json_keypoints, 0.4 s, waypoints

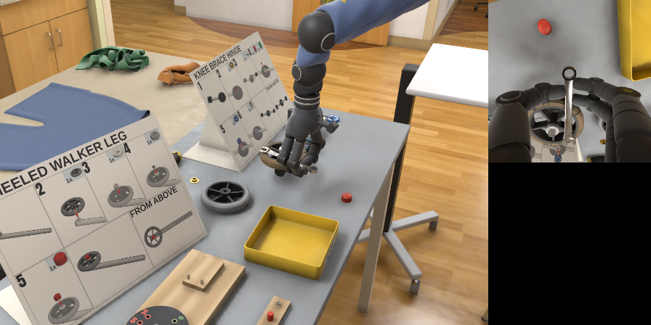R 717 -223 895, -1 1 -100, 4 100 1, 7, tips 0 -16 158, 15 13 160, -15 14 160. Base. Camera 116 740 1585, 55 -66 -51, -77 -64 1
{"arm": {"points": [718.0, -223.9, 1015.2, 716.2, -236.6, 895.2, 717.2, -209.4, 895.4], "thumb": [0.0, -16.4, 157.7], "index": [15.2, 12.8, 159.6], "middle": [-15.2, 13.8, 159.8]}, "base": [0.0, 0.0, 0.000]}

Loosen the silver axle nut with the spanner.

{"arm": {"points": [707.9, -229.3, 1045.3, 706.2, -238.4, 925.3, 707.0, -218.4, 925.4], "thumb": [0.0, -5.4, 151.6], "index": [15.2, 3.7, 155.3], "middle": [-15.2, 3.9, 154.4]}}
